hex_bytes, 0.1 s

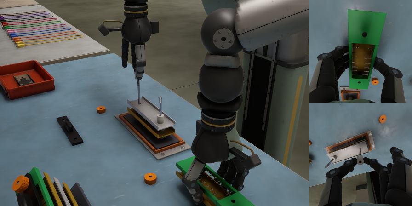R -50 329 859, 0 100 -1, -25 1 97, 12, tips 0 -16 144, 23 78 145, 0 13 146, -23 78 145. L 107 450 520, 0 100 0, -87 -1 -49, 46, tips 0 34 145, 23 -30 146, 0 -30 146, -23 -30 147. Base. Camera 488, -1 45 90, 100 1 0

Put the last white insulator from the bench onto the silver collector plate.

7FE7FC820800800800FFF800800800800800800800800800800800800800800800800800800C09800800800800800800800800800800800800800800800
